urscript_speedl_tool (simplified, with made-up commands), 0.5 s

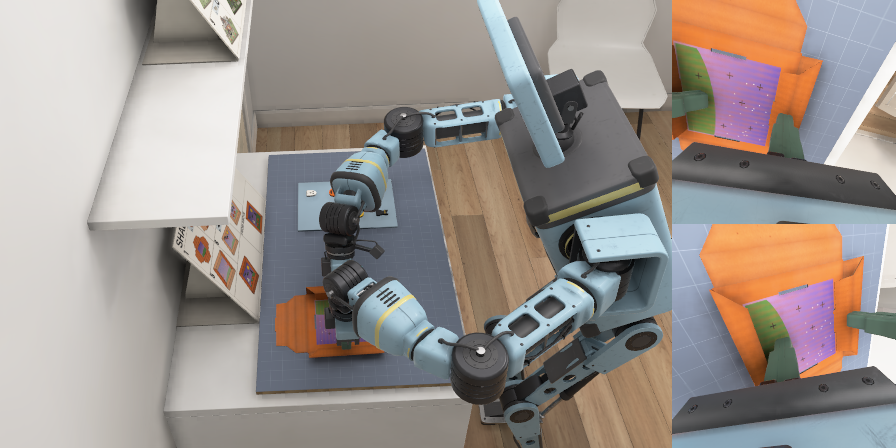R -16 1252 1024, 1 90 -43, 6 -43 -90, 0. L -9 1239 905, -1 100 4, 6 4 -100, 0. Base. Camera 1279, -2 70 72, 100 2 0

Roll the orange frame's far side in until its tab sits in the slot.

right: speedl(in_tool([0.000, 0.000, 0.000, 0.00, 0.00, 0.00]), a=5)
right: rq_move(255)
left: speedl(in_tool([-0.001, -0.010, -0.030, 0.09, 0.01, 0.00]), a=5)
left: rq_move(255)
set_base([0.000, 0.000, 0.002])
